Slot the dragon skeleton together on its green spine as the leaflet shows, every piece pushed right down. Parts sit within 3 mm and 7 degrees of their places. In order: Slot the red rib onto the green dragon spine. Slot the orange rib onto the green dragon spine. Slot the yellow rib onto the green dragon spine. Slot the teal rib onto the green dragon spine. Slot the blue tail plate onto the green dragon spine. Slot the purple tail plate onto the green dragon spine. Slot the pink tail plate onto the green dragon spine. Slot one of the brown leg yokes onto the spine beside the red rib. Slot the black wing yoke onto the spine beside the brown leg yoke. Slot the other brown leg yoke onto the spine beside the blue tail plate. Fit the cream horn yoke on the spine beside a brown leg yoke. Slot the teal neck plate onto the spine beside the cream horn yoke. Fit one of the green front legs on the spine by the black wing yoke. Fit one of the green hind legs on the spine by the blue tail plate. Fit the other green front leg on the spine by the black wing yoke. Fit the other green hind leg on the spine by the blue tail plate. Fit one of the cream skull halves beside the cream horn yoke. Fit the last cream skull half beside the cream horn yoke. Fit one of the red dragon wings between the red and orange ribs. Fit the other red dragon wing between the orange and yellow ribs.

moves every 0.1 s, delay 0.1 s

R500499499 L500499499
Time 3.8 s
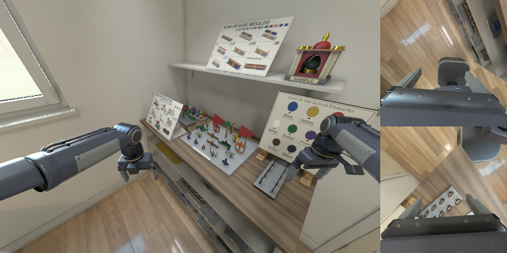C532 R609611324500600500400500495110e577545253 L448621332500600500600500506110e422545260 E496532

R500497499 L500498499
R499493499e500494500 L500493499e500494500
R499487499e500486500 L499487499e500486500
R499481499e500480500 L499481499e500480500
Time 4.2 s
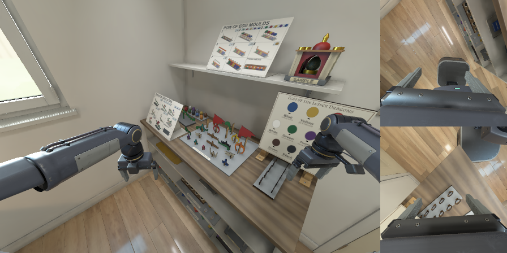C532 R609611324500600500400500495110e577546253 L448621332500600500600500506110e422545260 E496532

R500476499e500479500 L500476499e500479500
R500473499e500479500 L500473499e500479499
R500476499e500479500 L499476499e500479500
R499478499e500479500 L499478499e500479500
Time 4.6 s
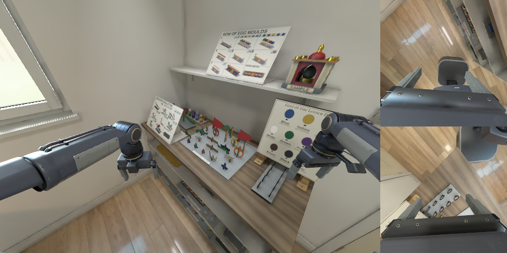C532 R609609324500600500400500495110e576546253 L448620332500600500600500506110e422546260 E496532

R499478499e500479500 L500479499e500479500
R500478499e500479500 L500479499e500480500
R500479499e500480500 L500479499e500480500
R499479499e500480500 L499479499e500480500
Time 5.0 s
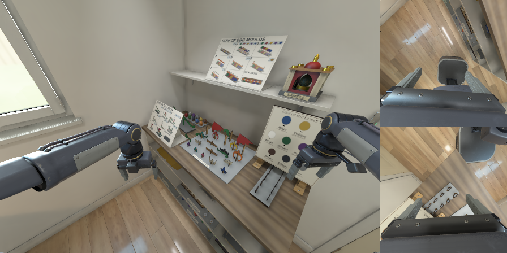C532 R609609324500600500400500495110e576546253 L448620332500600500600500506110e422546260 E496532

R499480499e500480500 L499480499e500480500
R500481499e500480500 L500482499e500480501
R500479499e500480500 L500480499e500480501
R500480499e500480500 L500480499e500480500
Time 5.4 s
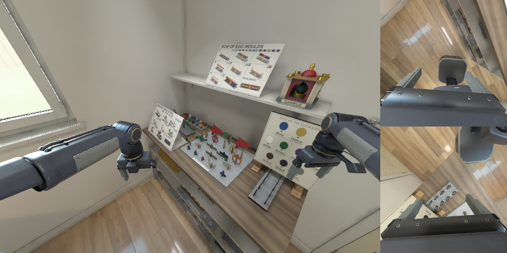C532 R609610324500600500400500495110e576546253 L448620332500600500600500506110e422546260 E496532

R499479499e500480500 L499479499e500480500
R499482499e500480500 L499482499e500480501
R500486499e500480500 L500487499e500481502
R500493499e500488501 L500493499e500488501
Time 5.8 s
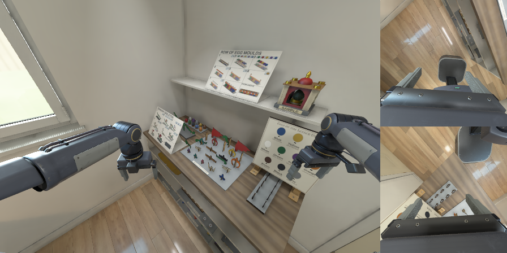C532 R609610324500600500400500495110e577546253 L448621332500600500600500506110e422546260 E496532

hold
hold
hold
hold
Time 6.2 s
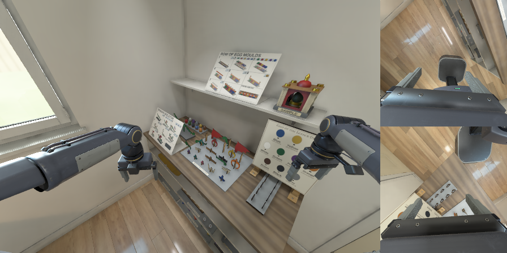C532 R609612324500600500400500495110e577545253 L448622332500600500600500506110e422545260 E496532

hold
B503501503
B511502509
B521505517
B531508524
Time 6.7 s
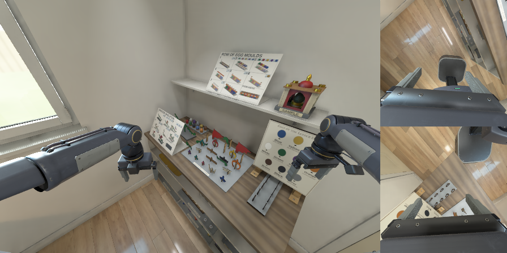C532 R609611324500600500400500495110e576545254 L448621332500600500600500506110e421545261 E496532

B540510531
B548512538
B553514543
B558516547
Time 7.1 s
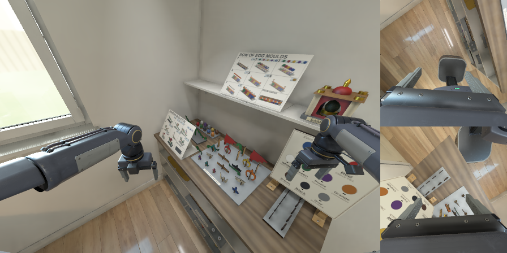C532 R609611324500600500400500495110e576545253 L448621332500600500600500506110e421545260 E496532

B563517551
B564517552
B566518553
B564518551
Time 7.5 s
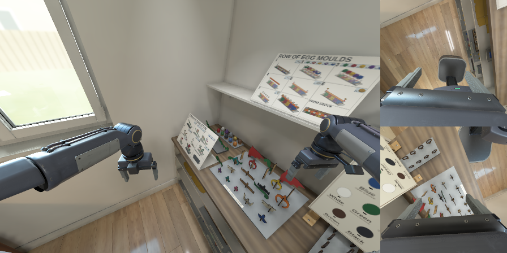C532 R609611324500600500400500494110e576545253 L448621332500600500600500506110e421545260 E496532

B563517551
B559516548
B553514543
B545511536
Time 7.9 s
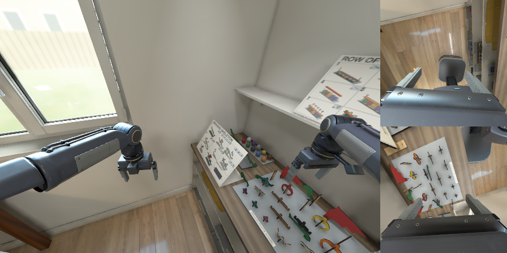C532 R609611324500600500400500495110e575545257 L448621332500600500600500506110e420545262 E496532

B538509531
B530508525
B519505516
B510502508
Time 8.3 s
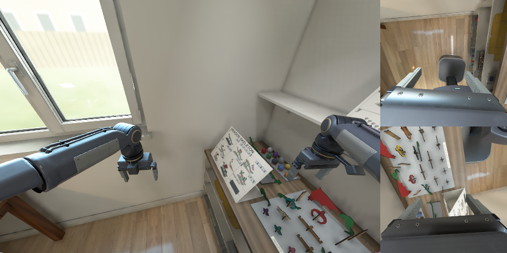C532 R609611323500600500400500495110e577545252 L448622331500600500600500506110e422544259 E496532

B506500503
B512499503
B524497507
B536496511
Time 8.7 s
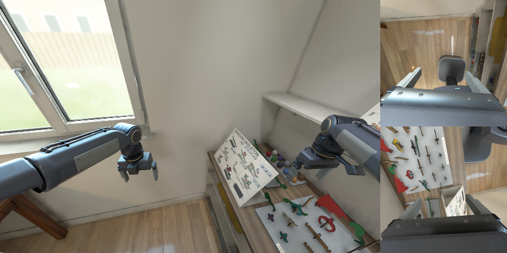C532 R609611324500600500400500495110e576545254 L448621331500600500600500506110e421545261 E496532

B546495513
B555495516
B560495518
B563494519
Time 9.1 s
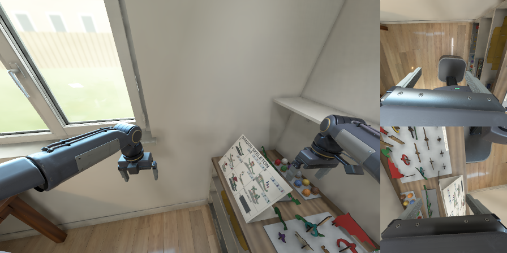C532 R609611324500600500400500494110e576545253 L448621332500600500600500506110e421545261 E496532

B564494519
B562494518
B558494517
B553495516
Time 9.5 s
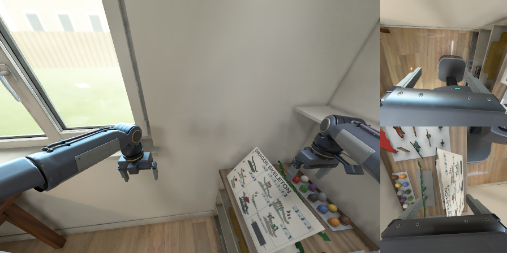C532 R609611324500600500400500494110e576545252 L448622332500600500600500506110e421545260 E496532

B545496513
B534497510
B523497507
B512498504
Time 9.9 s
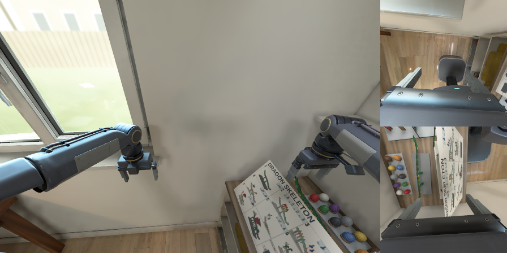C532 R609611323500600499400500494110e576545251 L448622331500600500600500506110e421544258 E496532

hold
hold
hold
hold
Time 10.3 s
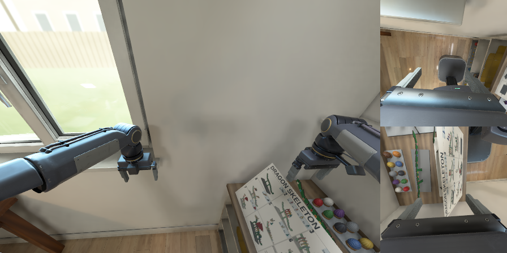C532 R609611323500600500400500495110e576545253 L448621331500600500600500506110e421545260 E496532

hold
hold
hold
E497501
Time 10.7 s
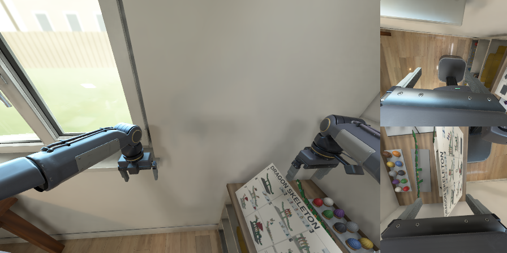C532 R609611324500600500400500494110e576545253 L448622332500600500600500506110e422545260 E496532

E482504
E456509
E424516
E393522
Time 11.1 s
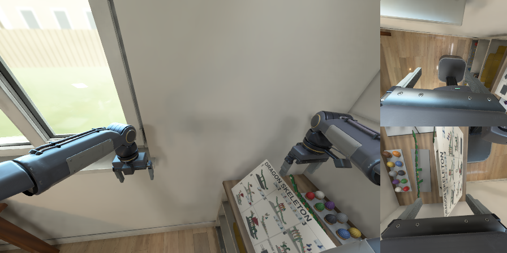C533 R602611331500600500401500488110e574544258 L441621328500600500599500512110e419544255 E493533

E369528
E352531
E344533
E345533
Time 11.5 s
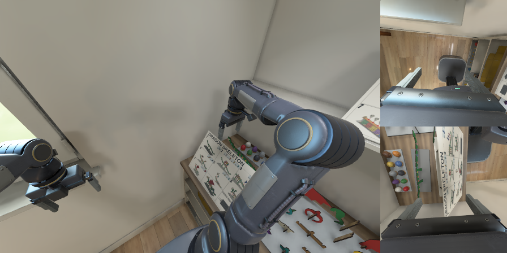C538 R548609365500600500415500447110e554542288 L403619295500600500585500553110e414542220 E468538

E356531
E375526
E404520
E438513
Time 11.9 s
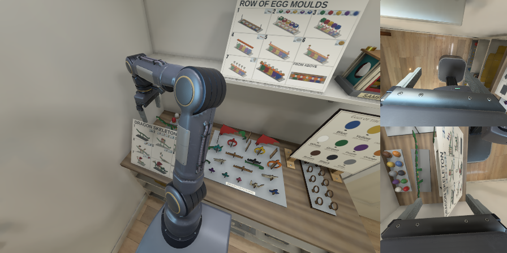C547 R443605365500600500471500404110e499538310 L381615216500600500529500596110e439538167 E427547

hold
hold
hold
hold
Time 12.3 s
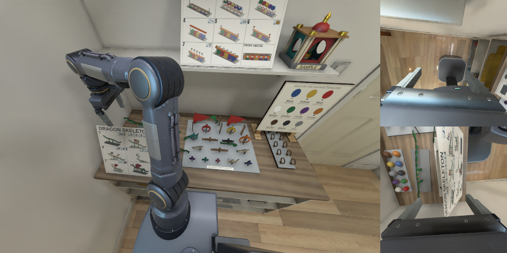C549 R415604351500600500492500400110e481537309 L385614192500600500508500600110e453537156 E414549

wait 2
R502500500500500500460
R510502503500500500460
R521505507500500500460
R533510511
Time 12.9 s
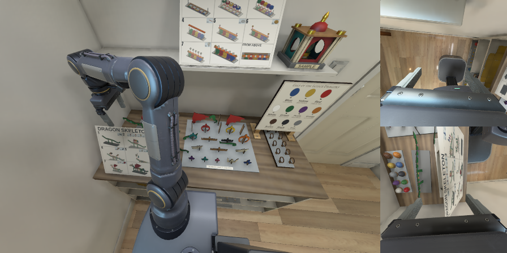C549 R417605351500600500492500400110e482537308 L386614192500600500508500600110e453537156 E414549

R542516515500500499460
R545519516500500499460
R545520517500499499460
R545520518500499499460
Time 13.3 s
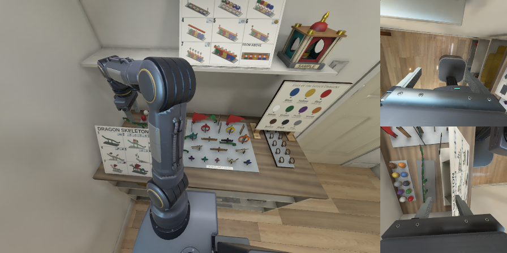C549 R433611357501600500492500400058e488536304 L386614192500600500508500600110e453537156 E414549

R545520518501499498473
R544521517
R545522517500499498500
R544522518500499498500
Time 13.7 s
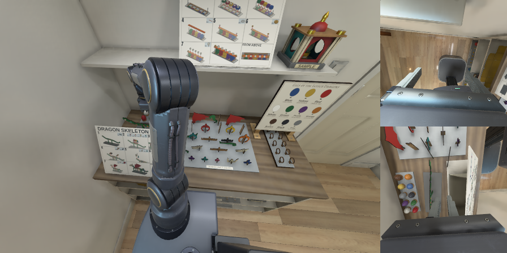C549 R452621365503600500494500400016e489536302 L385614192500600500508500600110e453537156 E414549

R544522519500499498500
R544521518501499498500
R544521518501499498500
R543522517500499497500
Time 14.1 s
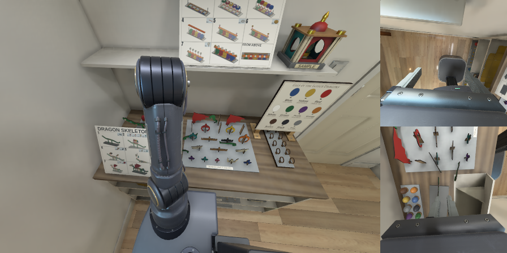C549 R474632374506600500495500400016e485536305 L385614192500600500508500600110e453537156 E414549

R543522518
R544523518500500498500
R544523518501500497500
R544523518
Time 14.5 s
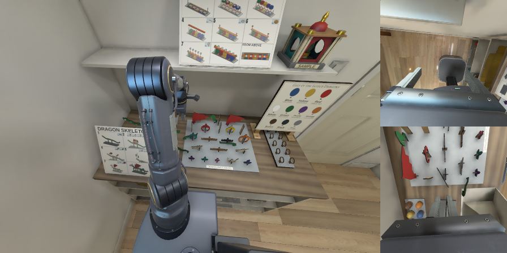C549 R492642382509600499496500400016e477540315 L385614192500600500508500600110e453537156 E414549

R543523518500500498500
R542523517500501497500
R542524517500501497500
R540523516500501497500
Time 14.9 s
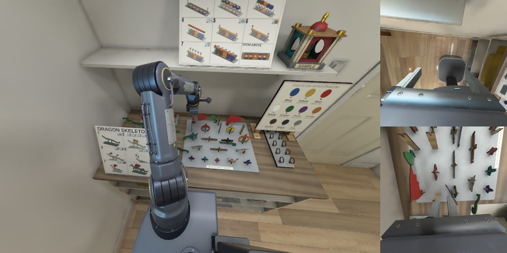C549 R509651389512599499495500400016e473550330 L385614192500600500508500600110e453537156 E414549

R536521514501502497500
R529517512501502498500
R522514508500502498500
R512511504
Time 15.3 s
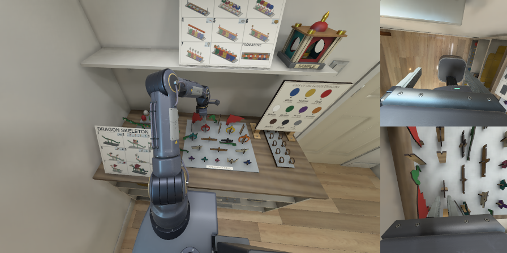C549 R525662396516599498492500400016e477561342 L385614192500600500508500600110e453537156 E414549

R504508501
hold
hold
R500499499
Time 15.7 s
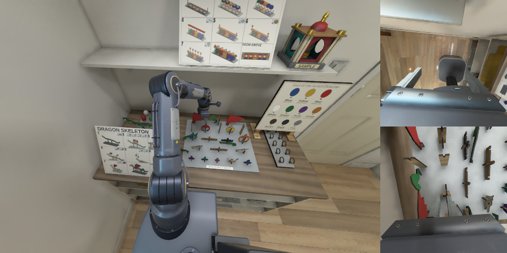C549 R527665396517598498492500400016e478564345 L385614192500600500508500600110e453537156 E414549

hold
hold
hold
R501498498
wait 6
R501499494
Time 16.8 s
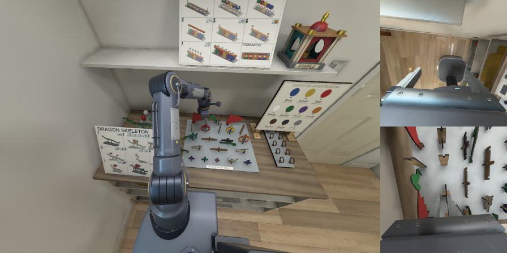C549 R527665396517598498492500400016e478564345 L385614192500600500508500600110e453537156 E414549

R501501491501500500500
R501510493
R500519497
R501517499
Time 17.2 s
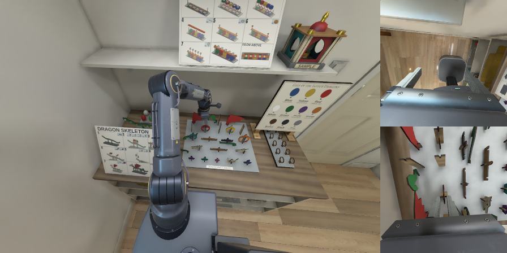C549 R528667394517598499492501400016e478563345 L385614192500600500508500600110e453537156 E414549

R500508499
R500502499
R500500499
hold
